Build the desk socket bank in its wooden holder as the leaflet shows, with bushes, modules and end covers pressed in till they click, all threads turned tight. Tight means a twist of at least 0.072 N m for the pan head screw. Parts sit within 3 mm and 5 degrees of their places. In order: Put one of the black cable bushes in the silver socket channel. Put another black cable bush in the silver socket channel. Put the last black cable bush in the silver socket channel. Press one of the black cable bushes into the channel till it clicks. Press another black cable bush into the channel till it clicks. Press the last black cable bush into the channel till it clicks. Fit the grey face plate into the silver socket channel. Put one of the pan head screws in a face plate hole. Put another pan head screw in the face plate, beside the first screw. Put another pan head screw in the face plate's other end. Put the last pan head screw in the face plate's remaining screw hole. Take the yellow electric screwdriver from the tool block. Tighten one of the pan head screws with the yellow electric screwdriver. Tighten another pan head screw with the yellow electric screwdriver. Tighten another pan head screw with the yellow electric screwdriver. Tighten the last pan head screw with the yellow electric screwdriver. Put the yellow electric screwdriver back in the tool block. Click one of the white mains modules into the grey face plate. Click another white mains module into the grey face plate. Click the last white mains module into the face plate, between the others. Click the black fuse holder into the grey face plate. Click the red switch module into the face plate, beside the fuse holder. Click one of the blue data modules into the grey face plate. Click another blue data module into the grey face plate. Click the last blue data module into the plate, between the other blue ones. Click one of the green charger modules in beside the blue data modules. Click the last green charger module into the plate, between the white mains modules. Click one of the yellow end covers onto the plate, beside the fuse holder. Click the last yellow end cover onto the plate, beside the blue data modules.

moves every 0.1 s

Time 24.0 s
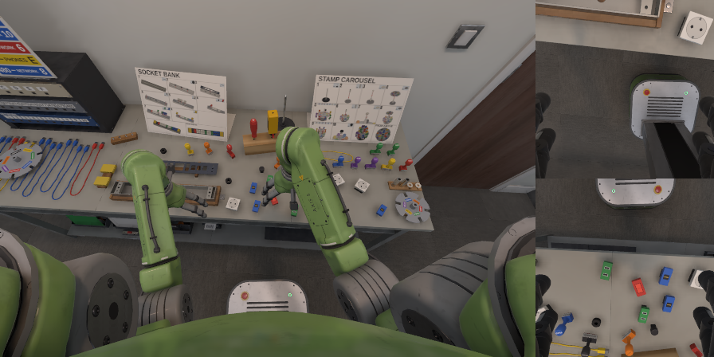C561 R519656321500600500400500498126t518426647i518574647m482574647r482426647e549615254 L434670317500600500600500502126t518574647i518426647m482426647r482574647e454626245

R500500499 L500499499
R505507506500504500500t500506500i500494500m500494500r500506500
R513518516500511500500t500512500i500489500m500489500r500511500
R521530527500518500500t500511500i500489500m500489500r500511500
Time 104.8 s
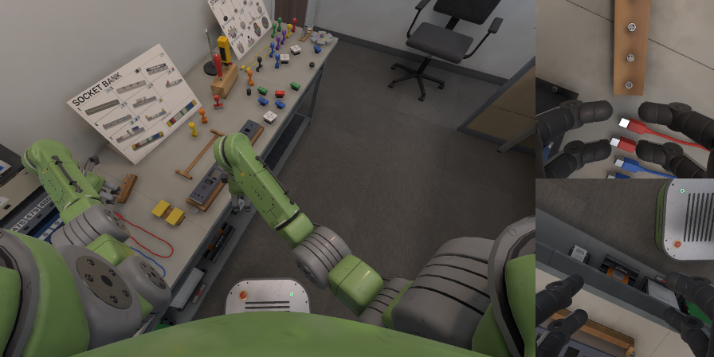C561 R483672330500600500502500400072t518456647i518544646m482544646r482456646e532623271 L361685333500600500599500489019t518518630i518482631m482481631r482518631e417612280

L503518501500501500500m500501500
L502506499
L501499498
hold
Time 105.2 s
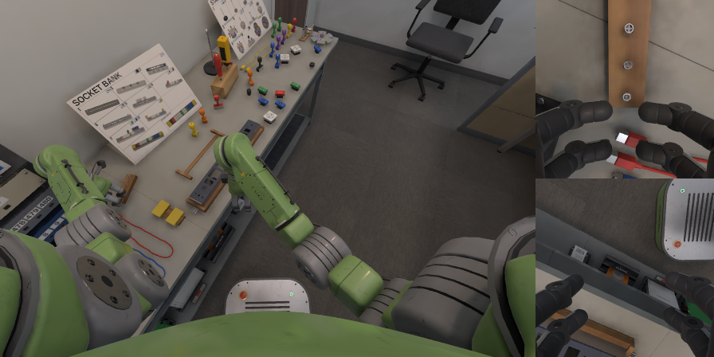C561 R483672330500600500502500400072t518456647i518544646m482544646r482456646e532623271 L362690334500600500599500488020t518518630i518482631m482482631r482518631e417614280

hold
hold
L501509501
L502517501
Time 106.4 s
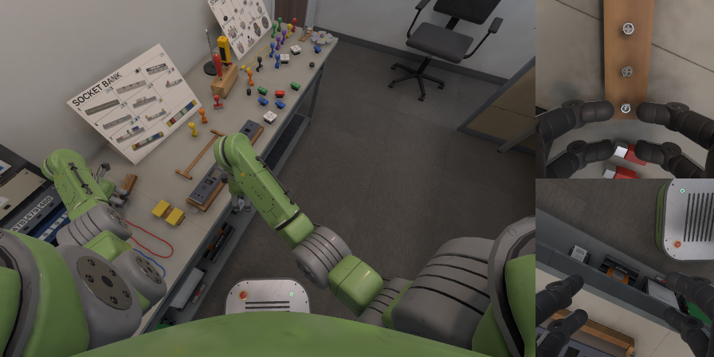C561 R483672330500600500502500400072t518456647i518544646m482544646r482456646e532623271 L362695334500600500599500488014t518515630i518485631m482484631r482515631e416615282

Lt500497500i500505500m500505500r500495500
Lt500497500i500505500m500505500r500495500
Lt500497500i500505500m500505500r500495500
Lt500497500i500505500m500505500r500495500
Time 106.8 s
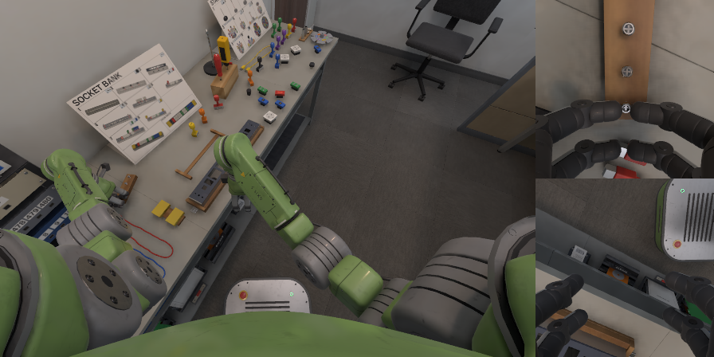C561 R483672330500600500502500400072t518456647i518544646m482544646r482456646e532623271 L362695334500600500599500488004t518511630i518491631m482490631r482509631e416615281

Lt500496500i500505500m500505500r500495500
Lt500500499i500502498m500501499r500499499
Lt500499498i500504497m500502498r500498498
hold
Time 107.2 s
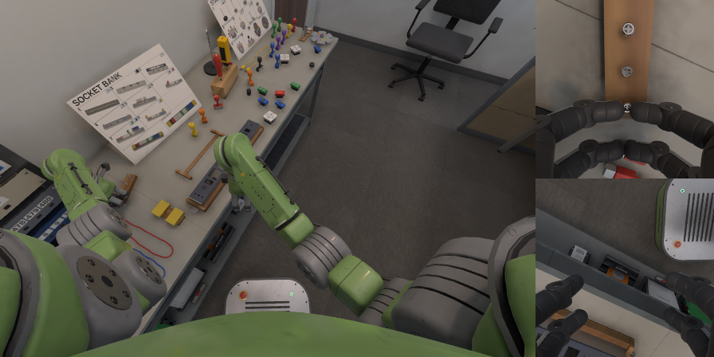C561 R483672330500600500502500400072t518456647i518544646m482544646r482456646e532623271 L362695334500600500599500488003t518511631i518492631m482493630r482507630e416615282

Lt500496498i500504498m500503498r500496498
Lt500496499m500503499
hold
hold
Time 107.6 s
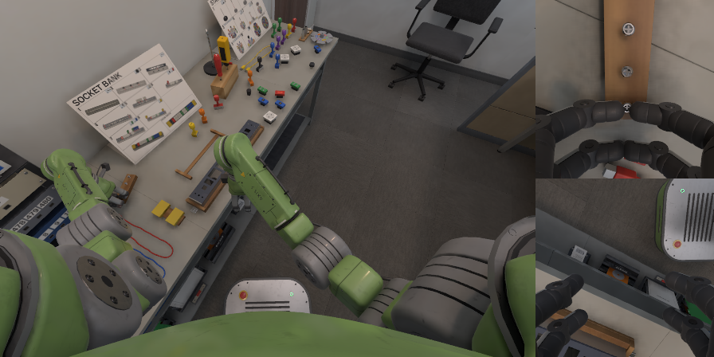C561 R483672330500600500502500400072t518456647i518544646m482544646r482456646e532623271 L362695334500600500599500488003t518511631i518492631m482493630r482506630e416615281

hold
hold
hold
hold
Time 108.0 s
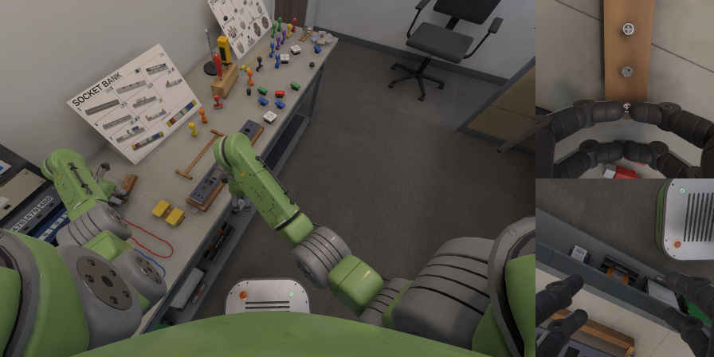C561 R483672330500600500502500400072t518456647i518544646m482544646r482456646e532623271 L362695334500600500599500488003t518511631i518492631m482493630r482506630e416615282

hold
L501497499
L501495499
L501493499
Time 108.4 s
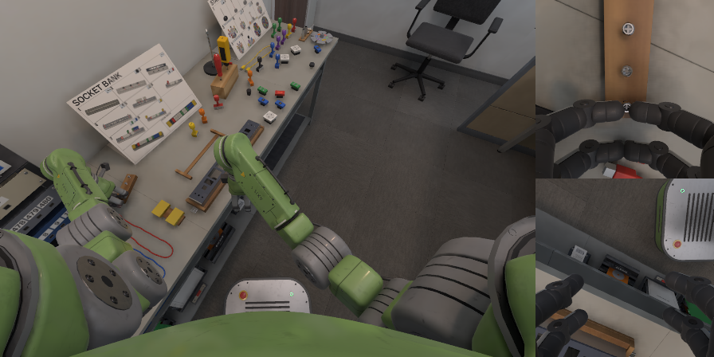C561 R483672330500600500502500400072t518456647i518544646m482544646r482456646e532623271 L362694334500600500599500488003t518510631i518492631m482493630r482506630e416615281

L501489499
L501477499
L502464499500502500500
L509455500500509500500
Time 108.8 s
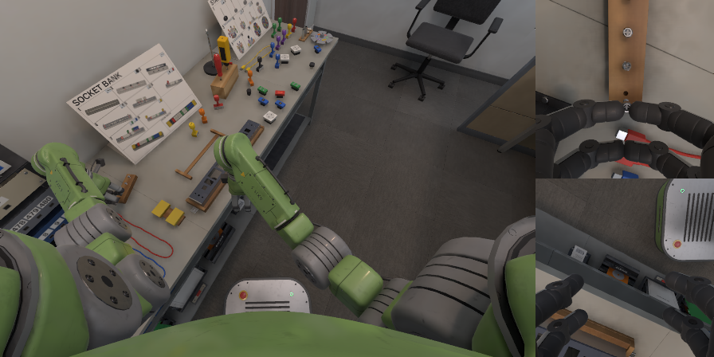C561 R483672330500600500502500400072t518456647i518544646m482544646r482456646e532623271 L362686334500600500599500487003t518510631i518492631m482493630r482506630e417612280

L519454501500518500500
L533465503499527500500
L545479505499533499500e524504494
L551490506499536499500e526509493
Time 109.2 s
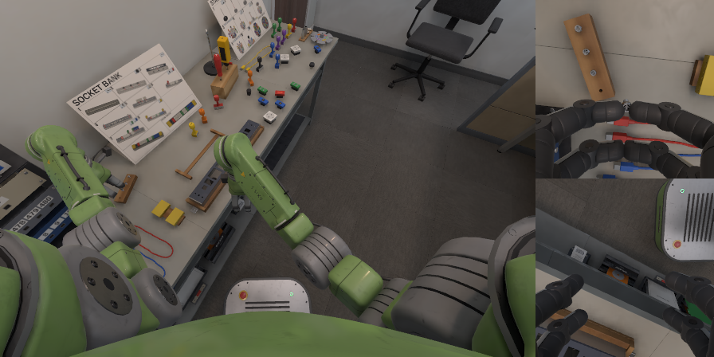C561 R483672330500600500502500400072t518456647i518544646m482544646r482456646e532623271 L374671336499600501589501454003t518510631i518492631m482493630r482506630e425611277

L551494506499537499500e525509492
L551496506499537499500e524508492
L552498506500537499500
L552499506500537499500
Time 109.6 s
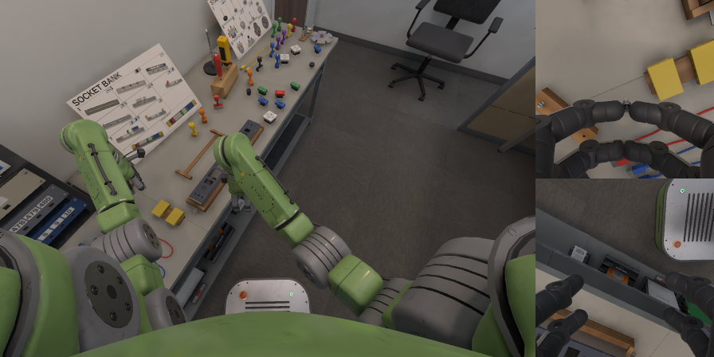C561 R483672330500600500502500400072t518456647i518544646m482544646r482456646e532623271 L394669339499600501554501416003t518510631i518492631m482493630r482506630e436615273

L552501505499537499500
L552503506499537499500
L552505506500537499500
L551509506500537499500
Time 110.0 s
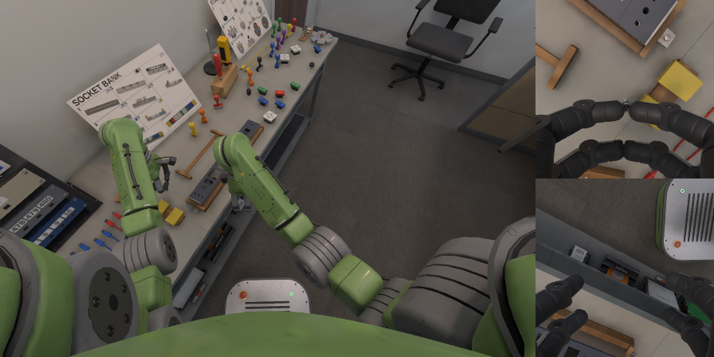C561 R483672330500600500502500400072t518456647i518544646m482544646r482456646e532623271 L415671341499600500504500400003t518510631i518492631m482493630r482506630e444618270

L547515505500536499500
L537522503500532500500
L525524502500526500500
L512516501500515499500
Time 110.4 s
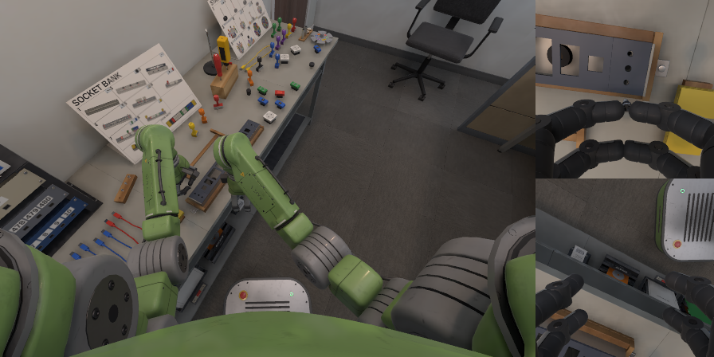C561 R483672330500600500502500400072t518456647i518544646m482544646r482456646e531623271 L431679343499600500459500409003t518510631i518492631m482493630r482506630e448622268

L504506500
L501500499
hold
hold
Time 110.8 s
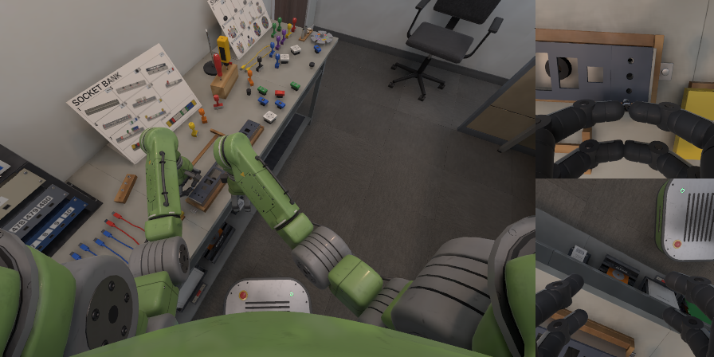C561 R483672330500600500502500400072t518456647i518544646m482544646r482456646e532623271 L432681343500600500455500411003t518510631i518492631m482493630r482506630e449623268

hold
L501506497
L501512495
L501509496
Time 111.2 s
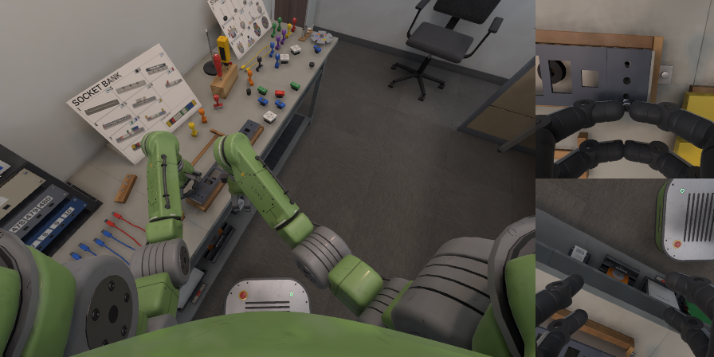C561 R483672330500600500502500400072t518456647i518544646m482544646r482456646e531623271 L432684342501600500455500411003t518510631i518492631m482493630r482506630e449624267

L501502498
hold
L501500499500500501500
Lt500497498i500504499
L501499499
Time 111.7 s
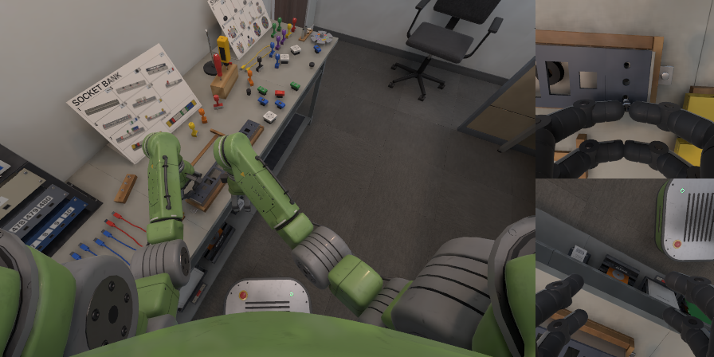C561 R483672330500600500502500400072t518456647i518544646m482544646r482456646e531623271 L432684342500600500455500411003t518510631i518491631m482493630r482506630e449624267

L501499499
L501501499
L501504500
L501504500
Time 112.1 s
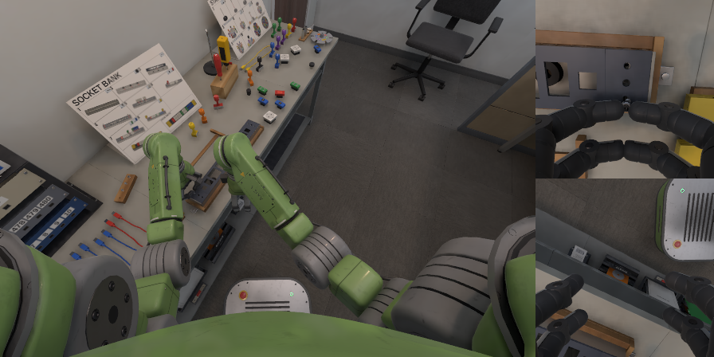C561 R483672330500600500502500400072t518456647i518544646m482544646r482456646e532623271 L432685342500600500455500411003t518510631i518491632m482493630r482506630e449625267

L501503500
L501503500
L501503499
L501504499
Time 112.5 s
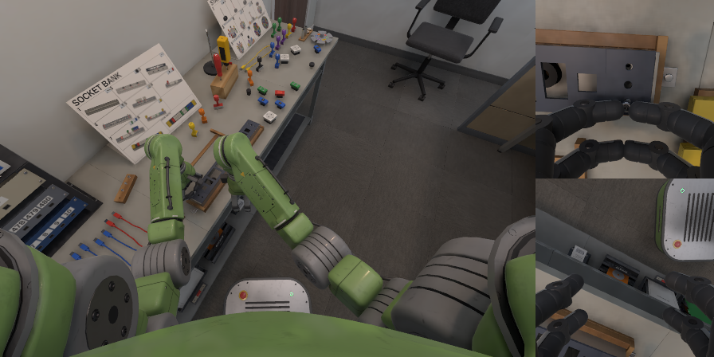C561 R483672330500600500502500400072t518456647i518544646m482544646r482456646e532623271 L432687343500600500455500411003t518510631i518491632m482493630r482506630e449625267

L500504499
hold
hold
hold
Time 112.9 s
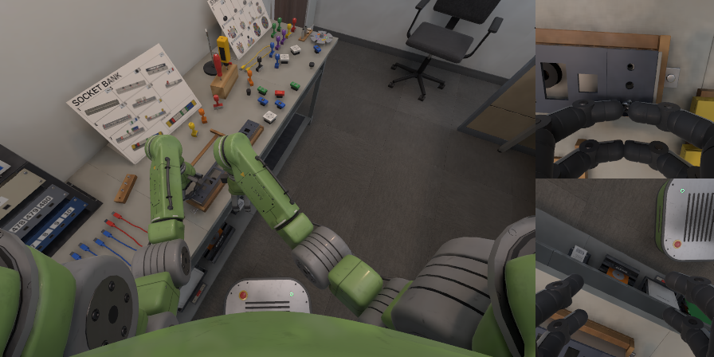C561 R483672330500600500502500400072t518456647i518544646m482544646r482456646e531623271 L432687343500600500455500411003t518510630i518491632m482493630r482506630e449625267

L500500497
L500498497
L500496497i500506497
L500494498
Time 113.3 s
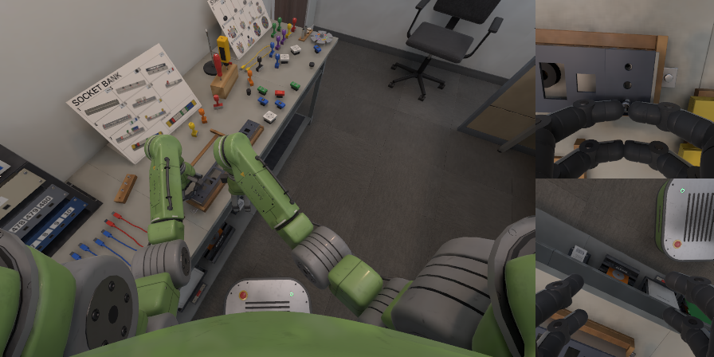C561 R483672330500600500502500400072t518456647i518544646m482544646r482456646e532623271 L432687342500600500455500411003t518510631i518491632m482493630r482506630e449625267

L500494499
hold
hold
hold
L502499500
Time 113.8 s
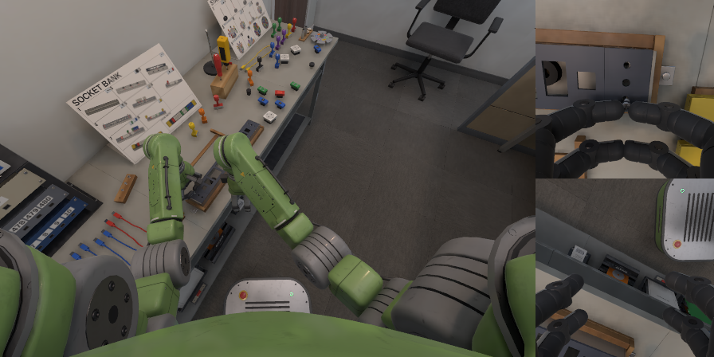C561 R483672330500600500502500400072t518456647i518544646m482544646r482456646e531623271 L432685342500600500455500411003t518510631i518491632m482493630r482506630e449625267

hold
L502500500
L501501500
L501503499
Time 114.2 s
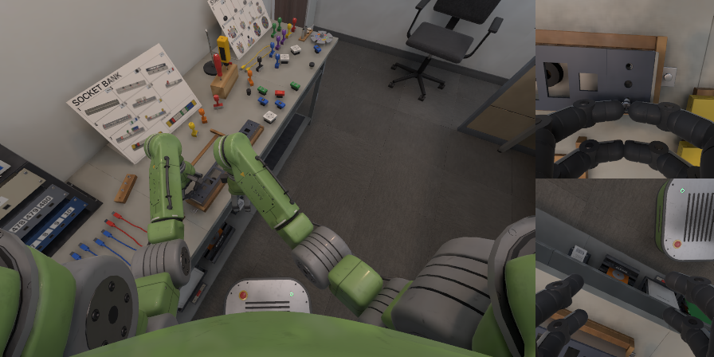C561 R483672330500600500502500400072t518456647i518544646m482544646r482456646e532623271 L432686343500600500455500411003t518510631i518491632m482493630r482506630e449625267

L500504499
L500504499
L500503499
L501503498
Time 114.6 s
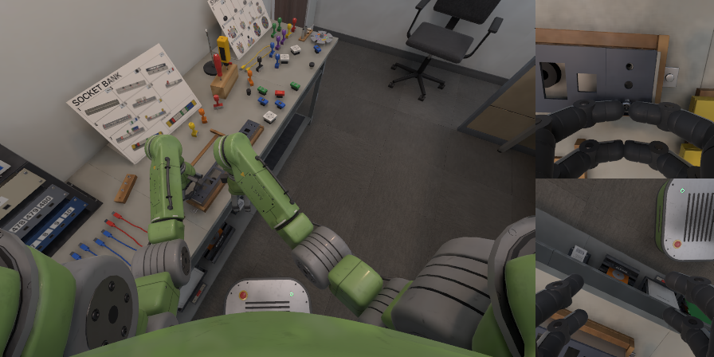C561 R483672330500600500502500400072t518456647i518544646m482544646r482456646e531623271 L432688343500600500455500411003t518510631i518491632m482493630r482506630e449625267

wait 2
Lt500498499i500504498m500502499r500498499
Lt500499500i500501500m500501500r500499500
Lt500501500i500499500m500499500r500501500
Lt500502500i500498500r500501500
Lt500503500i500497500m500498500r500502500
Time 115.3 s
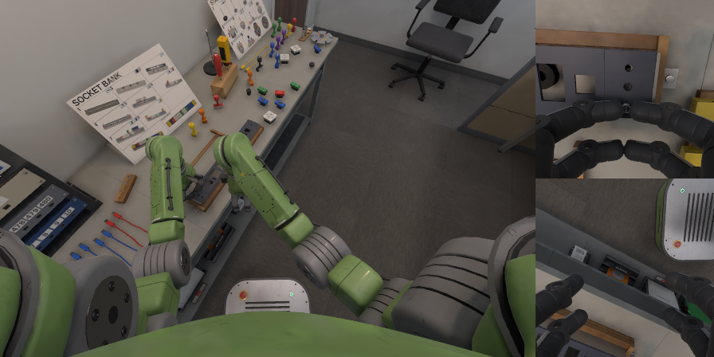C561 R483672330500600500502500400072t518456647i518544646m482544646r482456646e532623271 L432688343500600500455500411006t518512631i518490632m482492630r482507631e449625267

Lt500506500i500493500m500493500r500508500
Lt500507500i500492499m500490500r500510500
Lt500504500
Lr500505500
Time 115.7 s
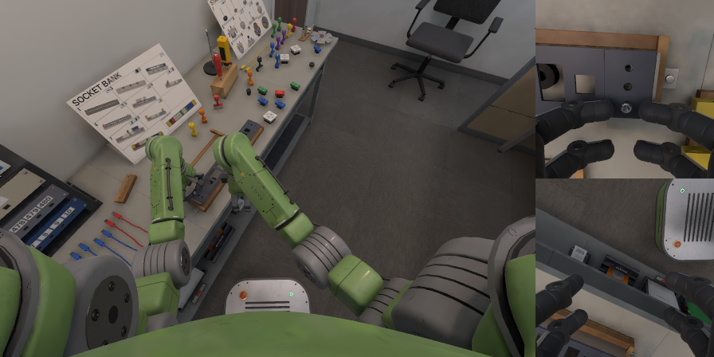C561 R483672330500600500502500400072t518456647i518544646m482544646r482456646e532623271 L432688343500600500455500411020t518518631i518483631m482483630r482517631e449625267

hold
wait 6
L500499499
L500494499
L500486499
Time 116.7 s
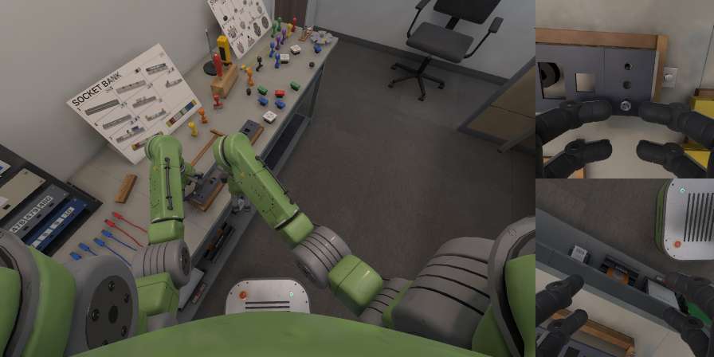C561 R483672330500600500502500400072t518456647i518544646m482544646r482456646e532623271 L432686343500600500455500411020t518518631i518482631m482482631r482518631e449625267

L500472499e499494503
L495462499500496500500
L478465499500483500500
L459474499500470499500
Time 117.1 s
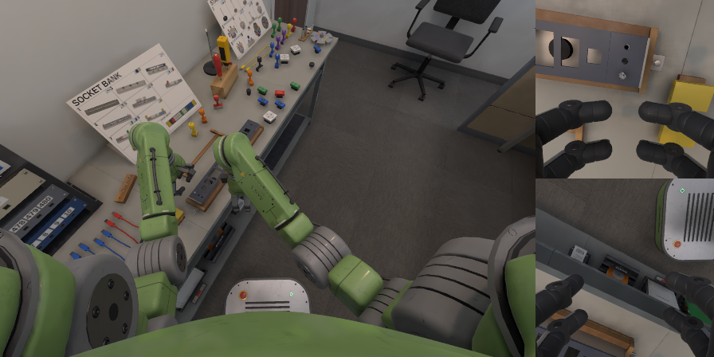C561 R483672330500600500502500400072t518456647i518544646m482544646r482456646e531623272 L425673343500600501470500405020t518518631i518482631m482482631r482518631e447621268

L447484500500463499500
L442490499499461500500
L441495499499460501500
L442496499500461501500
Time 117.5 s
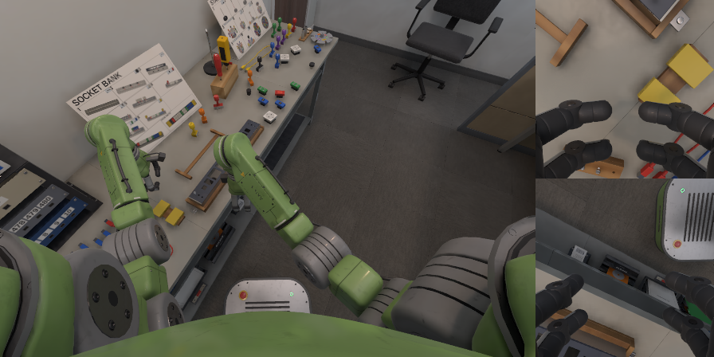C561 R483672330500600500502500400072t518456647i518544646m482544646r482456646e532623271 L402670342501600499525499403020t518518631i518482631m482482631r482518631e439615274

L442499498500461501500
Re500499501 L442501498500461501500e470492516
L442504499501461501500
L444508500501461502500
